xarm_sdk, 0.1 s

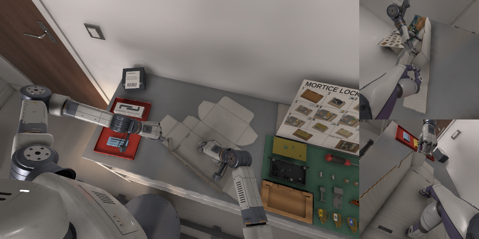R 508 -73 15, 2 2 -100, 3 100 2, 96, tips 16 -10 123, 21 106 124, 4 106 125, -13 107 122, -28 104 102. L 421 177 32, 27 0 -96, -49 86 -14, 0, tips 32 -78 95, 29 -108 122, 5 -40 64, -10 -38 59, -22 -37 54. Base. Camera 246 -159 946, 31 31 -90, 65 -76 -4
right.set_servo_cartesian([507.7, -73.3, 15.3, 178.7, 1.1, 178.1])
right.set_gripper_position(850)
right.move_thumb(15.7, -9.8, 122.9)
right.move_index(21.1, 105.7, 124.2)
right.move_middle(3.9, 106.2, 125.1)
right.move_ring(-12.5, 106.7, 121.6)
right.move_little(-28.1, 104.4, 102.2)
left.set_servo_cartesian([421.2, 176.7, 31.5, -171.7, 13.4, -148.2])
left.set_gripper_position(0)
left.move_thumb(32.3, -77.7, 94.6)
left.move_index(29.3, -107.6, 122.3)
left.move_middle(5.3, -40.1, 64.1)
left.move_ring(-10.0, -38.0, 58.8)
left.move_little(-22.2, -37.1, 54.2)
base.move(0.0, 0.0, 0.0)

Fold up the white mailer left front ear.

right.set_servo_cartesian([505.2, -78.7, 3.6, 180.9, 0.2, 178.3])
right.set_gripper_position(760)
right.move_thumb(15.2, -7.6, 122.9)
right.move_index(21.1, 105.6, 124.3)
right.move_middle(5.4, 95.2, 127.6)
right.move_ring(-12.6, 106.7, 121.6)
left.set_servo_cartesian([442.5, 153.7, 44.3, -175.7, 8.4, -154.4])
left.move_thumb(32.8, -77.7, 94.4)
left.move_index(28.2, -110.1, 121.4)
left.move_middle(5.3, -40.3, 64.8)
left.move_ring(-10.0, -38.0, 58.7)
left.move_little(-22.1, -37.2, 54.1)
base.move(0.1, -0.2, 0.0)
